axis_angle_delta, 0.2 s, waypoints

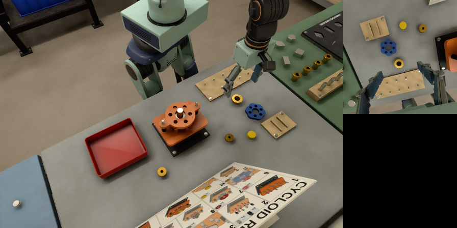R 395 -19 97, 1 0 -100, -27 -96 0, 108. Base. Camera 566 -515 682, -39 36 -85, 73 69 -4

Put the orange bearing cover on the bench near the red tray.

position: -0.6 -1.9 2.8; rotation: 0.08 0.01 -1.00 6.7
base: 0.0 0.0 0.0
